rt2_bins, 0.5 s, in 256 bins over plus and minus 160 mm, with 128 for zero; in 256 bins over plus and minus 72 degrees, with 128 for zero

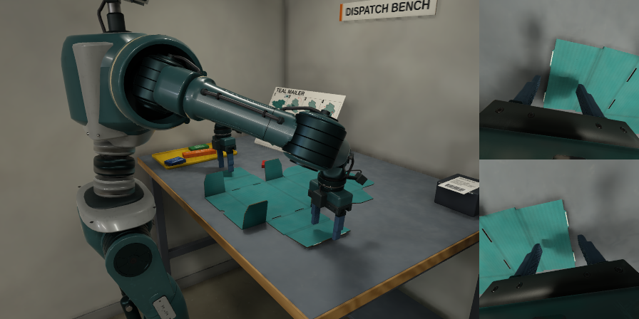R 434 -288 32, -1 9 -100, 0 -100 -9, 70. L 428 271 32, 0 -9 -100, 1 -100 9, 70. Base. Camera -159 -906 519, 46 83 -33, 87 -49 -3

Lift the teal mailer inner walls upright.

0 128 128 114 128 128 128 92 128 128 115 128 128 128 92 128 128 128
